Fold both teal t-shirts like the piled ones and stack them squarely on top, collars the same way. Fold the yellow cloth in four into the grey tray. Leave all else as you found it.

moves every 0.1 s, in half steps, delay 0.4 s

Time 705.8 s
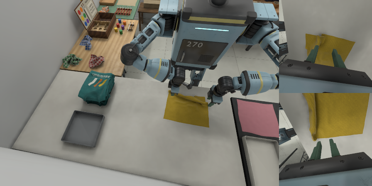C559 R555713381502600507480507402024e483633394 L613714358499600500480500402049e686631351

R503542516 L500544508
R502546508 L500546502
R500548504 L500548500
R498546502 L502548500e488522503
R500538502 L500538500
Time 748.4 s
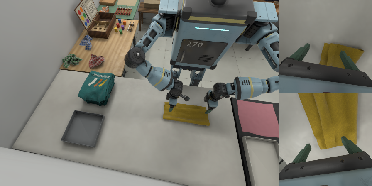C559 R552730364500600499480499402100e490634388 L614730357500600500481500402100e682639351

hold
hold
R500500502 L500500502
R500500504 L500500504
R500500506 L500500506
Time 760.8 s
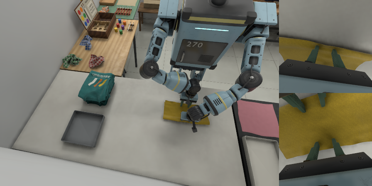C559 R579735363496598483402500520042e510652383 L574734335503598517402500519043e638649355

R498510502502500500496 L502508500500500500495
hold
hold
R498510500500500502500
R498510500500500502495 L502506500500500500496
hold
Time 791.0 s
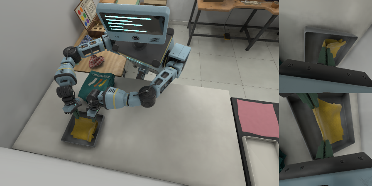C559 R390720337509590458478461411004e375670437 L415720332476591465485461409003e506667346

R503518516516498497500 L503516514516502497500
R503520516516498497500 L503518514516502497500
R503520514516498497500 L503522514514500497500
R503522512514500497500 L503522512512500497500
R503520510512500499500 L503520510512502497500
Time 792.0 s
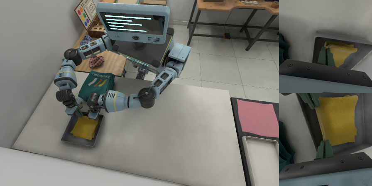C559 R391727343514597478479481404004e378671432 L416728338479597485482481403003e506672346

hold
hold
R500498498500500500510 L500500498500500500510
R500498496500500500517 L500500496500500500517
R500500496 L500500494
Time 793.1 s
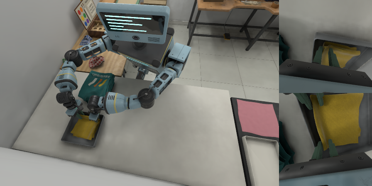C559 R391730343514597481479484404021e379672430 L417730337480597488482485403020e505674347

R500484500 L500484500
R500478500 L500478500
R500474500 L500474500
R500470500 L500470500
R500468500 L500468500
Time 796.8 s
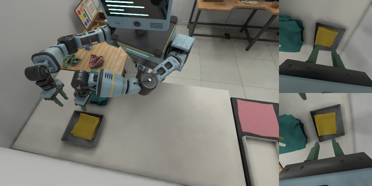C559 R388672343514597481479484404041e385640428 L420673336479597487482483403040e504644352

R500462502e516458501 L500462500498500500500e497462522
R500458500e522452499 L500458500e497454526
R500458500e526452499 L500458500e494452532
R500464500e530454496 L500462500e492454539
R500470500502500500500e536454496 L500468498e491452547
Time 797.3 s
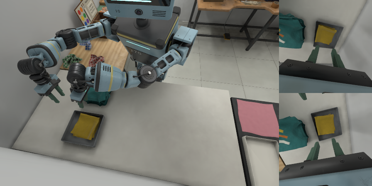C559 R388662343514597480479483404041e387630428 L420662336479597487482483403040e503635356

R500484500e544460492 L498482498502500500500e485450557
R500500498502500500500e535478490 L498498498e485468547
R498510498502500498500e518498491 L500510498502500498500e489492525
R498514500
hold
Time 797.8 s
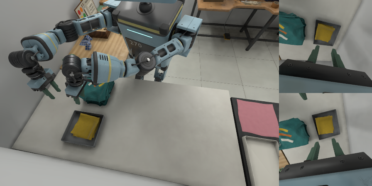C559 R388651343514597480479483404041e395617427 L420652336479597487482483403040e502622366

hold
R502494502500500502500
hold
hold
hold
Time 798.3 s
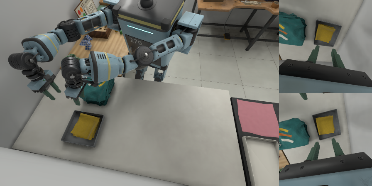C559 R387653342515597481479484403041e400615426 L419653336480597489481485403040e499618372

hold
R500496500
hold
hold
hold
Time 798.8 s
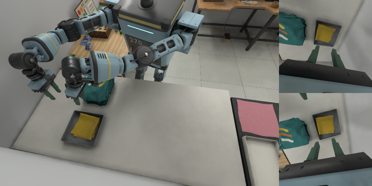C559 R388653342514597482479485403041e400615426 L420653336480597489481485403040e499618372

hold
hold
hold
hold
hold
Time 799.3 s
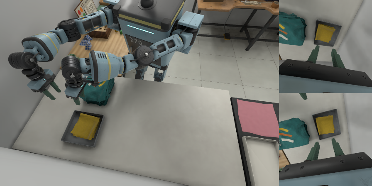C559 R388653342514597482479485403041e400614426 L420653336480597489481485403040e499618372

hold
hold
hold
hold
hold
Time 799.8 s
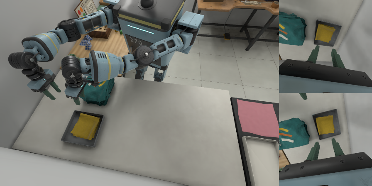C559 R388653342514597481479485403041e400614426 L420653336480597489481485403040e499618372

done
